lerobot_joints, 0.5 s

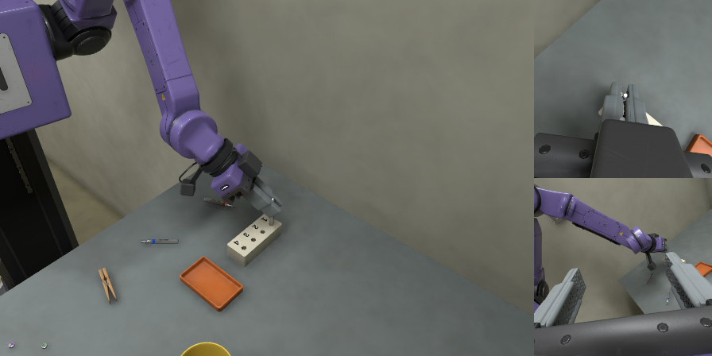R joints 132 77 60 136 6 -26 129, 396 -57 327, 20 98 -7, 92 -21 -32, 94. L joints 144 6 1 112 -92 -36 139, 575 357 76, 52 47 -72, 66 -75 0, 7. Torso joints 661. Camera 1012 -27 646, -58 49 -65, 63 78 3
{"right_j1.pos": 132.4, "right_j2.pos": 77.4, "right_j3.pos": 59.6, "right_j4.pos": 136.0, "right_j5.pos": 6.3, "right_j6.pos": -26.3, "right_j7.pos": 129.4, "right_grip.pos": 100, "left_j1.pos": 144.1, "left_j2.pos": 6.0, "left_j3.pos": 1.0, "left_j4.pos": 112.0, "left_j5.pos": -92.2, "left_j6.pos": -36.0, "left_j7.pos": 138.7, "left_grip.pos": 7, "t1.pos": 661.3}

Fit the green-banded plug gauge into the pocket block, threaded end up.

{"right_j1.pos": 132.4, "right_j2.pos": 77.4, "right_j3.pos": 59.6, "right_j4.pos": 136.0, "right_j5.pos": 6.3, "right_j6.pos": -26.3, "right_j7.pos": 129.4, "right_grip.pos": 100, "left_j1.pos": 143.5, "left_j2.pos": 5.6, "left_j3.pos": 0.9, "left_j4.pos": 111.8, "left_j5.pos": -92.5, "left_j6.pos": -36.2, "left_j7.pos": 139.9, "left_grip.pos": 0, "t1.pos": 661.3}
